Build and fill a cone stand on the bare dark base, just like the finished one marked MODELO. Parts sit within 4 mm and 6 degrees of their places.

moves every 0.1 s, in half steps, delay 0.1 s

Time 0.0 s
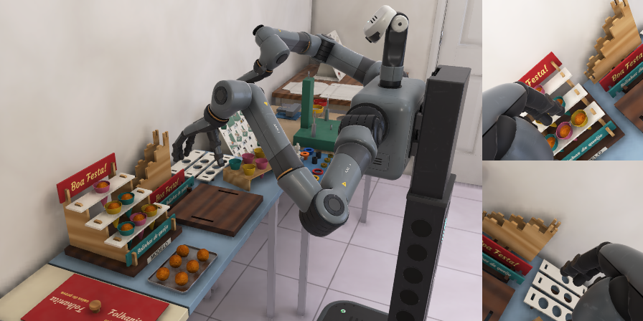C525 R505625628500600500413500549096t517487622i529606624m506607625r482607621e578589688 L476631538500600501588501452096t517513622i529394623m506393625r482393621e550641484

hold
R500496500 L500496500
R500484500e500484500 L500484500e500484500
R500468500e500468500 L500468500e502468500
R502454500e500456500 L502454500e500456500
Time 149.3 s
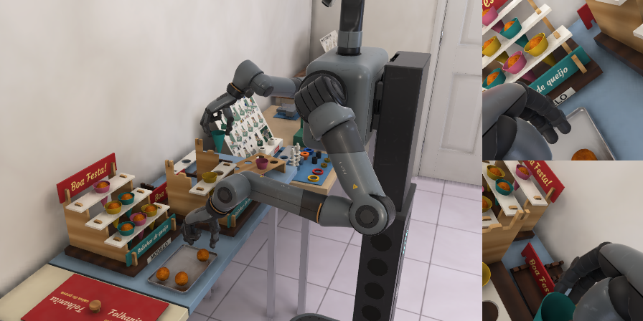C525 R483646618500600500400500494043t517517624i526576625m506576625r487541561e566626681 L475692529500600500592500460046t516485624i526422625m506422625r487460567e579643486

R501542447
R503540472500500500500
R502530489
R501516497
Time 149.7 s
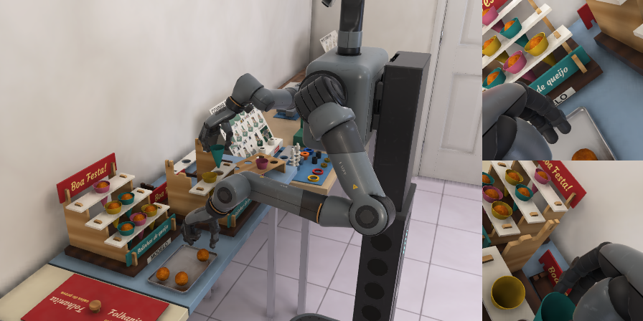C525 R483654607500600501400500495043t517517624i526576625m506576625r487541561e564630676 L475692529500600500592500460046t516485624i526422625m506422625r487460567e579643486

hold
R501500502
hold
hold
R500500500
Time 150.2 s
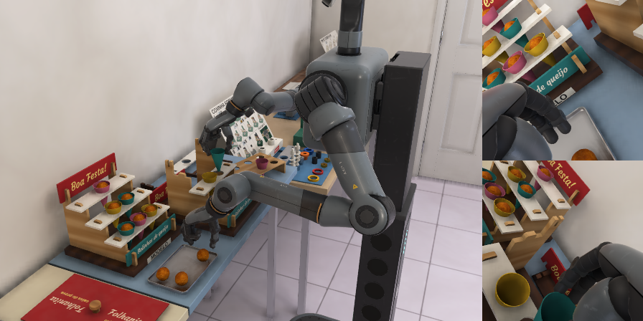C525 R483655608500600500400500495043t517517624i526576625m506576625r487541561e564630676 L475692529500600500592500460046t516485624i526422625m506422625r487460567e579643486

R500506500t501504500
R500518500499500503500
R500534500497500503500
R501546502497500503500
R501550502497500503500
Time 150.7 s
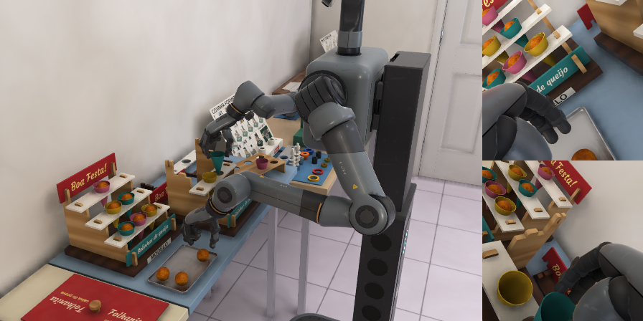C525 R483660607498600499400498495043t517517624i526576625m506576625r487541561e568633676 L475692529500600500592500460046t516485624i526422625m506422625r487460567e579643486

R500546500e516508499
R500536500t500502500i500499500m500499500
R500526500t499500500i500499500m500499500
R500516500t500499500i500501500m500501500
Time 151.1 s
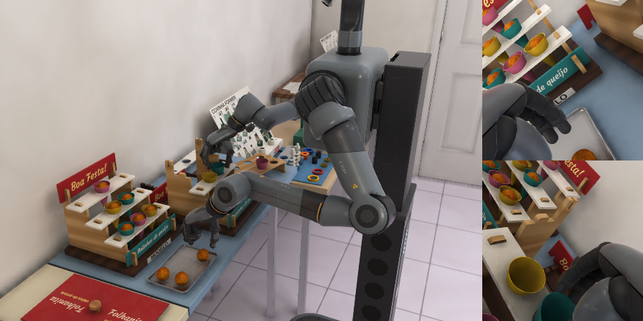C525 R483669608497600498400497495043t517516624i526576625m506576625r487541561e571635676 L475692529500600500592500460046t516485624i526422625m506422625r487460567e579643486

Rt500498500i500502500m500502500
Rt501498500i500503500m500503500
Rt500497500i500503500m500503500
Rt500496500i500505500m500505500r500500502
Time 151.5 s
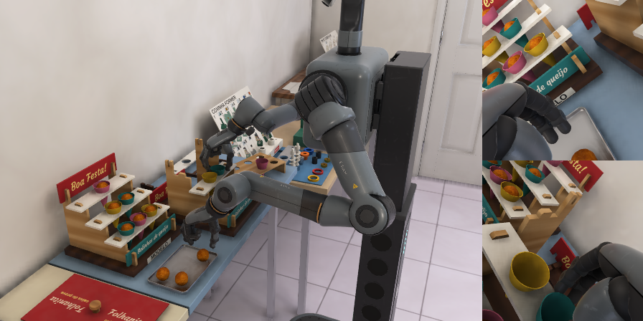C525 R483670608497600498400497495048t517514624i526579625m506579625r487541561e571635675 L475692529500600500592500460046t516485624i526422625m506422625r487460567e579643486

Rr500499504
Ri500502500m500502500r500499504
hold
Rr500500502
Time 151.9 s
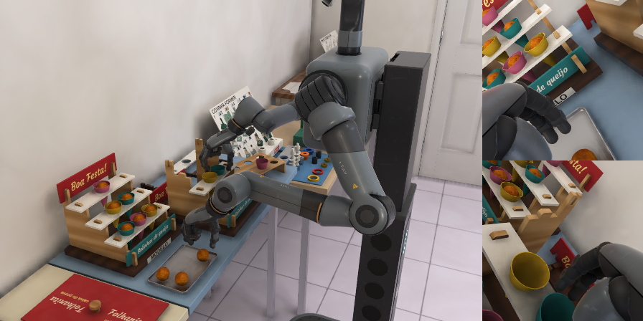C525 R483670608497600498400497495055t517511624i527583625m506583625r487540566e571635675 L475692529500600500592500460046t516485624i526422625m506422625r487460567e579643486

hold
hold
R500486500 L500500500500496500500
R500468500t500497500i500504500m500504500 L500500500500490500500
R502450506500502500500t500496500 L501500502500482500500
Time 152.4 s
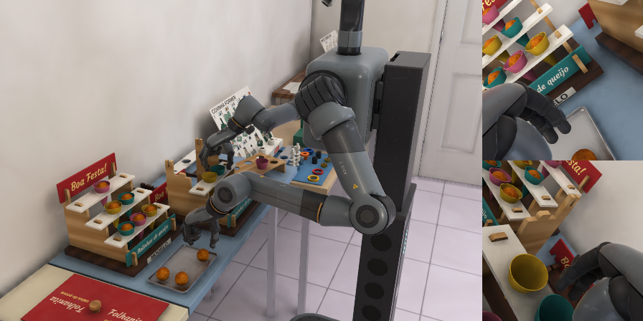C525 R483667608497600498400497495057t517510624i527584625m506583625r487540567e570634676 L475692529500600500593500463046t516485624i526422625m506422625r487460567e580643487

R503438516500504500500m500504500 L501500502500476500500
R502430537502508499500 L499498503500472500500
R501428559501512497500 L498498501500472500500e509512533
R498440581499512498500 L500500500500476500500e503506516
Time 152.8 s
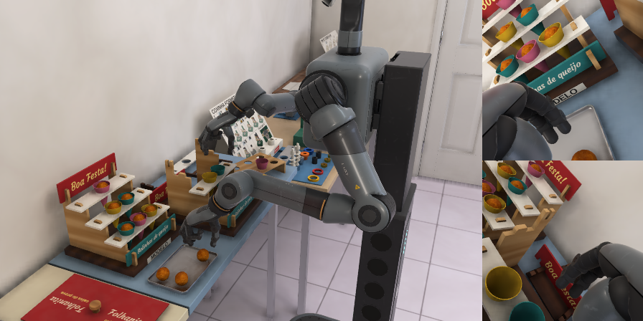C525 R483653615497600499400497501063t517507624i527586625m506587625r487540567e570629680 L475692529500600501598500482046t516485624i526422625m506422625r487460567e582646496

R497460594500512500500e537464540 L500500500500480500500e501504508
R492484600500512500500 L500500500498486501500e498502501
R486500602501512497500 L500500500498492501500
R480516602501512497500 L500502500500496500500e496498495
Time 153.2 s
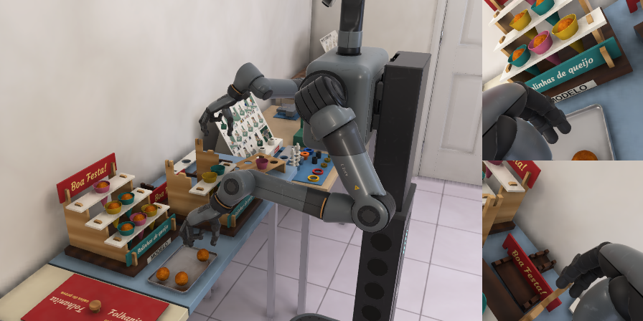C525 R482648636498600499400498509063t517507624i527586625m506587625r487540567e578623687 L475692529500600500600500493046t516485624i526422625m506422625r487460567e583647496

R475528600500512500500
R473538594500512500500
R472546590502514499500
R468554585502514499500
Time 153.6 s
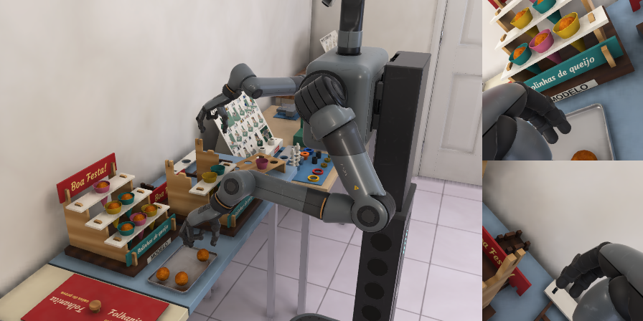C525 R476655657499600499402499519063t517507624i527586625m506587625r487540567e583621689 L475692529500600500600500494046t516485624i526422625m506422625r487460567e582647496

R464560580500512500500
R462566574500512500500
R460568569502512499500
R459572565503512501500
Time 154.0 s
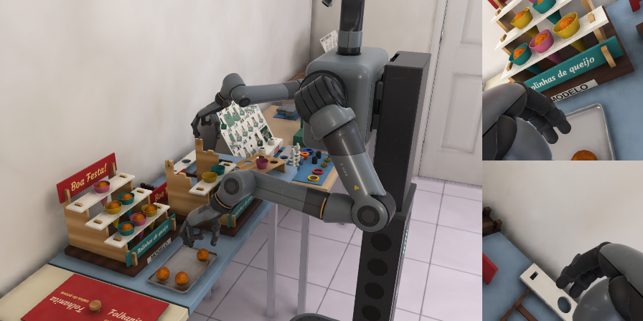C525 R468669674500600499404500527063t517507624i527586625m506587625r487540567e580624687 L475692529500600500600500494046t516485624i526422625m506422625r487460567e582647496

R457574559501512502500
R457576553500512500500
R459574546502512499500e455516473
R465566533503510501500e460512476
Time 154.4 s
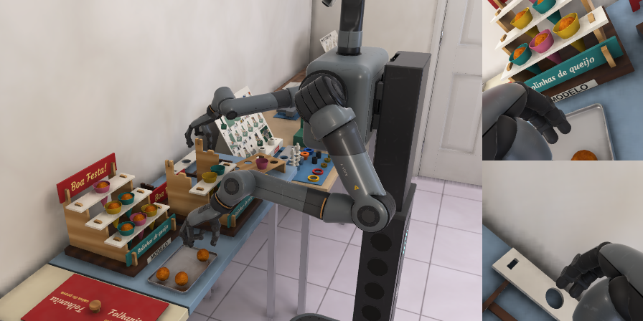C525 R459685686501600499407501536064t517507624i527586625m506587625r487540567e572628681 L475692529500600500600500494046t516485624i526422625m506422625r487460567e582647496

R471554525501508502500
R480540515501506502500
R487528506
R494514502
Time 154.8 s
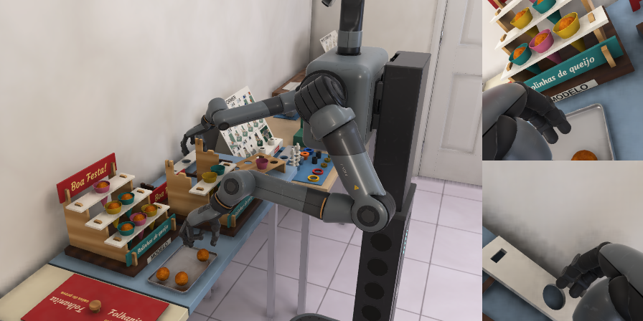C525 R455695690500600499408500540064t517507624i527586625m506587625r487540567e566630677 L475692529500600500600500494046t516485624i526422625m506422625r487460567e582647496

hold
hold
hold
L500502500500494500500e498502501
L500508500499488498500e497502503
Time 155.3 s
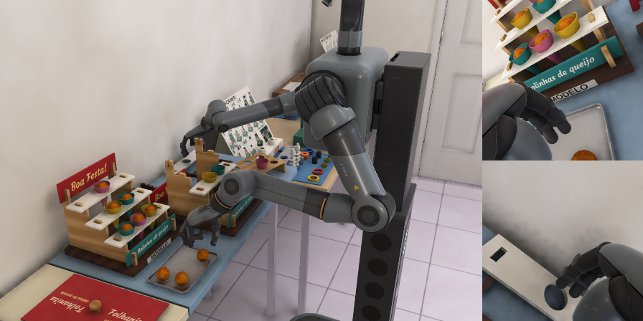C525 R454695690500600500408500540064t517507624i527586625m506587625r487540567e566631677 L475692529500600500600500494046t516485624i526422625m506422625r487460567e582647496

L500512500499482498500e497504503
L500518500500478500500e496504499
L502528499500480500500e493502492
L499534498500488500500t500497500i500503500m500503500e495500498
